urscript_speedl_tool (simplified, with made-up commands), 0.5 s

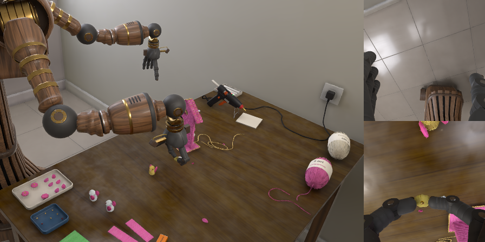R 52 774 980, 12 99 10, -58 -2 81, 15, tips 0 -19 129, 23 101 131, 0 13 131, -23 99 132. L -92 800 1771, 0 100 0, 40 0 -92, 126, tips 0 76 145, 23 -74 147, 0 -74 147, -23 -74 147. Camera 814, 5 53 85, 100 -9 0

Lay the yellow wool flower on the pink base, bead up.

right: speedl(in_tool([-0.077, 0.174, 0.011, -0.15, -0.26, -0.18]), a=5)
right: rq_move(231)
right: set_thumb([0.000, 0.000, 0.000])
right: set_index([0.000, 0.000, 0.000])
right: set_middle([0.000, 0.000, 0.000])
right: set_ring([0.000, 0.000, 0.000])
left: speedl(in_tool([0.000, 0.000, 0.000, 0.00, 0.00, 0.00]), a=5)
left: rq_move(0)
left: set_thumb([0.000, 0.000, 0.000])
left: set_index([0.000, 0.000, 0.000])
left: set_middle([0.000, 0.000, 0.000])
left: set_ring([0.000, 0.000, 0.000])
